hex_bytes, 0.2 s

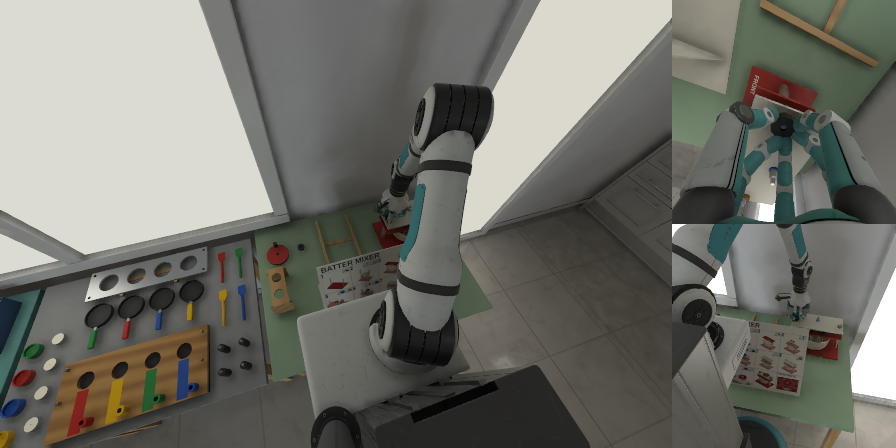R 222 818 591, 0 100 0, 27 0 96, 22, tips 0 -24 147, 20 4 144, 10 14 145, -8 13 145, -14 7 142. Base. Camera 1795, 0 83 56, 100 0 0

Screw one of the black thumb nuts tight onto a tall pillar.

7F980480080E80DD07F538008008008008008008008008008008008008008008007FC7FE7FF
